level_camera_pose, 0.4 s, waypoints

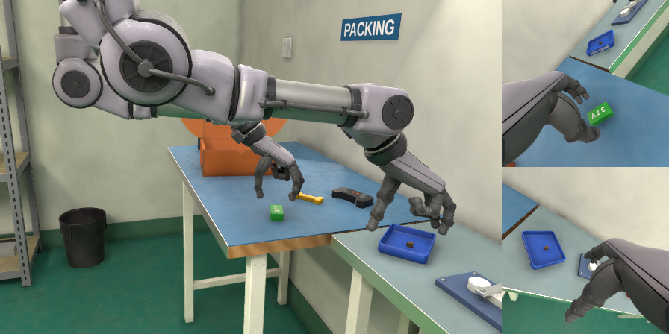R 272 273 618, 0 100 0, 100 0 8, 96, tips 15 -12 123, 26 105 124, 5 106 125, -11 40 66, -27 37 60. L 72 322 882, 0 100 0, -100 0 1, 59, tips 15 -9 124, 24 -83 126, 5 -83 125, -11 -40 66, -27 -38 59. Base. Camera 377, 1 28 96, 100 -4 0
R568568404500600500600500508096t500500500i500500500m500500500r500500500l500500500 L518580471500600500400500501059t500500500i500500500m500500500r500500500l500500500 B500500500

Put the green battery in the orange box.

Rr500501499 L518581468500600500400500501058l500500499
